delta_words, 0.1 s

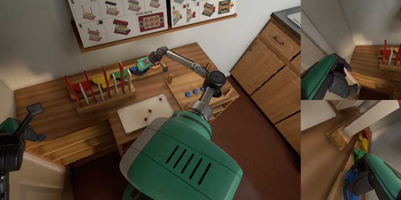R 19 867 710, -12 96 25, -90 0 -43, 13, tips 15 27 124, 15 66 125, 7 44 64, -10 42 58, -22 42 52. L -301 521 173, 14 96 25, 87 0 -49, 23, tips 14 -20 124, 15 -73 125, 6 -43 74, -10 -40 66, -22 -39 59. Base. Camera 923, 8 86 50, 100 -9 0

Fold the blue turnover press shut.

R down 8 near 1 tipaway 0 close 13t500506499i501495499m500500500r500500500l501499501 L right 0 open 1t500500500m500500500r500500500l500500500 B500500500
